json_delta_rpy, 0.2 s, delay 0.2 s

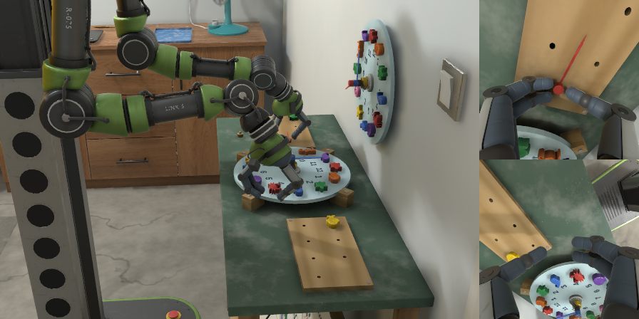R 413 -219 87, 1 0 -100, -88 48 -1, 34, tips 0 -26 130, 12 25 131, -12 25 131. L 523 232 17, 7 2 -100, 96 26 7, 17, tips 0 18 129, 12 -16 131, -12 -16 131. Base. Camera 277 -1315 728, 6 89 -44, 100 -7 -1

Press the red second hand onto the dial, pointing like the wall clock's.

{"left": {"grip": 0.01, "thumb": {"thumb_x": 0.0, "thumb_y": -3.2, "thumb_z": 0.0}, "index": {"index_x": 0.0, "index_y": 2.9, "index_z": 0.0}, "middle": {"middle_x": 0.0, "middle_y": 2.9, "middle_z": 0.1}}}
